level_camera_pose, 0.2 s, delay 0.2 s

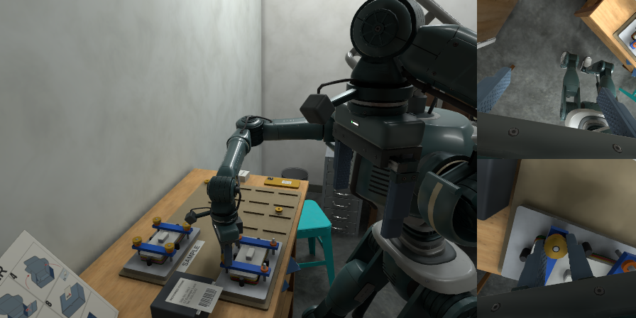R -50 573 687, 0 100 1, -28 0 96, 25. L 156 214 360, 0 100 0, -18 0 98, 110. Base. Camera 649, -1 39 92, 100 3 0
R488643422500600501472500596025 L539553340500600500482500598110 B500500500

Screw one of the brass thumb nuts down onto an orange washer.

R487643422500600501554499584023
